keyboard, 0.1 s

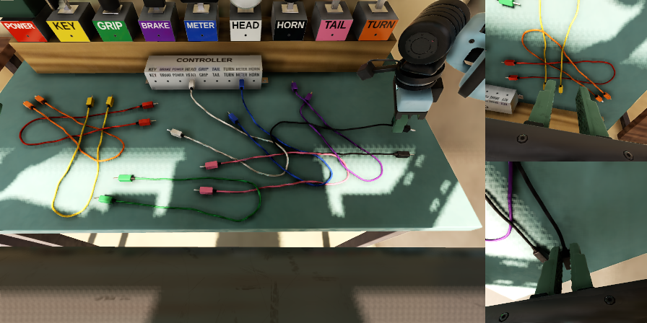R 353 406 331, 28 96 -9, 28 0 96, 11. L -402 258 244, 1 95 31, -100 0 2, 27. Base. Head 0 60. Camera 458, 0 87 50, 100 0 0

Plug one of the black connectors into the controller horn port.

R> a7 r10 w1 q3 j1 x11
